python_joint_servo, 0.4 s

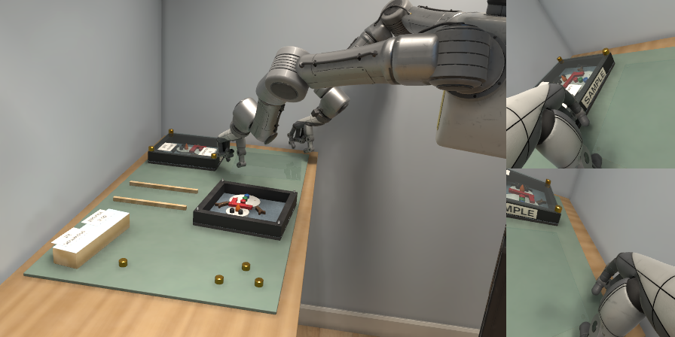R joints 82 62 -122 87 -142 29 -66, 650 -402 41, 5 12 -99, 93 -38 0, 28, tips 15 20 122, 16 81 124, 7 47 80, -11 44 71. L joints 82 7 -118 53 60 -21 81, 763 -129 42, -4 -12 -99, -92 38 -1, 28, tips 15 -20 122, 17 -81 123, 7 -47 80, -11 -43 71. Torso joints 801. Base. Camera -32 1288 635, 43 -83 -35, -88 -47 6
right.servo_j([1.432, 1.086, -2.130, 1.520, -2.485, 0.500, -1.159])
right.gripper.move(0.028)
right.move_thumb(0.015, 0.020, 0.122)
right.move_index(0.016, 0.081, 0.124)
right.move_middle(0.007, 0.047, 0.080)
right.move_ring(-0.011, 0.044, 0.071)
left.servo_j([1.436, 0.114, -2.067, 0.929, 1.049, -0.365, 1.416])
left.gripper.move(0.028)
left.move_thumb(0.015, -0.020, 0.122)
left.move_index(0.017, -0.081, 0.123)
left.move_middle(0.007, -0.047, 0.080)
left.move_ring(-0.011, -0.043, 0.071)
torso.move(0.801)
base.move(0.000, 0.000, 0.000)

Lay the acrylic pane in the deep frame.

right.servo_j([1.432, 1.086, -2.128, 1.525, -2.489, 0.507, -1.157])
right.move_thumb(0.015, 0.021, 0.122)
right.move_index(0.017, 0.081, 0.123)
left.servo_j([1.433, 0.122, -2.063, 0.938, 1.031, -0.367, 1.428])
left.move_thumb(0.015, -0.021, 0.122)
left.move_index(0.016, -0.081, 0.124)
left.move_ring(-0.010, -0.043, 0.071)
